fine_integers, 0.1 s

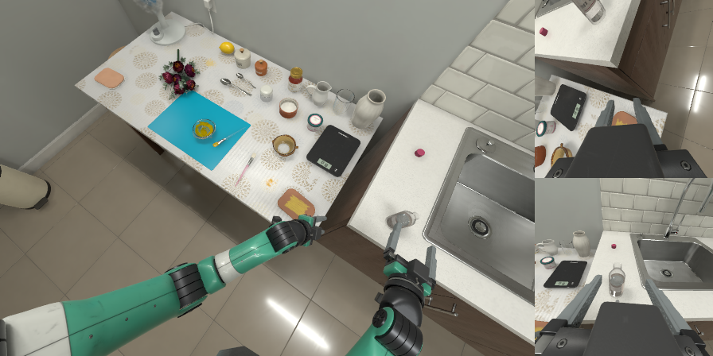R 499 -244 295, 90 -8 -42, -9 -100 0, 80. L 439 -53 141, 53 -36 -77, -83 -39 -40, 34. Base. Camera 246 32 852, 30 21 -93, 57 -82 0
49865,-24372,29525,26086,-1118,16637,8000,43863,-5335,14059,-23681,17222,-10660,3401,0,0,0

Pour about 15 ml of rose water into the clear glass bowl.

49865,-24372,26621,26089,-1119,16634,8000,43864,-5336,11157,-23682,17222,-10657,3401,25,-2,0
